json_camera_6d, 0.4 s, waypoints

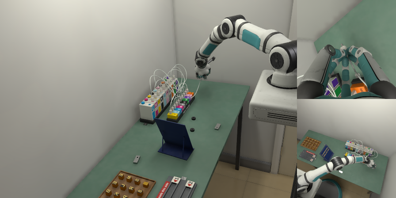R 386 -166 1989, 22 39 89, -31 90 -32, 5, tips 0 -9 142, 12 -4 148, 9 7 143, -9 7 143, -12 -4 148. Base. Camera 1775, -10 -87 -48
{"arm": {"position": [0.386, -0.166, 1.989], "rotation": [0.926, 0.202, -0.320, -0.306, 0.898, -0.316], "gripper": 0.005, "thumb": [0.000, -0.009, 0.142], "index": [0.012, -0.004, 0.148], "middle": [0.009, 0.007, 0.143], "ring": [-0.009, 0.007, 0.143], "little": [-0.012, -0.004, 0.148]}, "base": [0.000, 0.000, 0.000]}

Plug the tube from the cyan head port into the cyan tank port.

{"arm": {"position": [0.372, -0.244, 1.938], "rotation": [0.704, 0.610, -0.364, -0.702, 0.674, -0.230], "gripper": 0.000, "thumb": [0.000, -0.003, 0.138], "index": [-0.012, 0.004, 0.132], "middle": [-0.001, -0.001, 0.135], "ring": [0.000, -0.001, 0.135], "little": [0.009, 0.003, 0.133]}, "base": [0.000, 0.000, 0.000]}
